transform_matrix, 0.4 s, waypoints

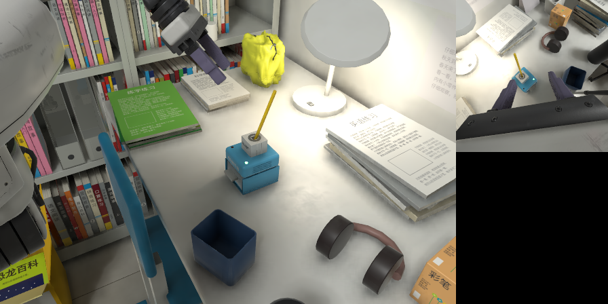R 656 -158 307, 5 -64 -76, -98 -19 10, 65. Camera 53 -363 614, 75 24 -62, 29 -96 -2
matrix: 0.208 -0.977 0.047 0.656 -0.741 -0.188 -0.644 -0.158 0.638 0.099 -0.763 0.307; gripper: 0.065

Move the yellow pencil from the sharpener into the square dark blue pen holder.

matrix: 0.038 -0.999 0.013 0.713 -0.755 -0.037 -0.654 -0.232 0.654 0.015 -0.756 0.249
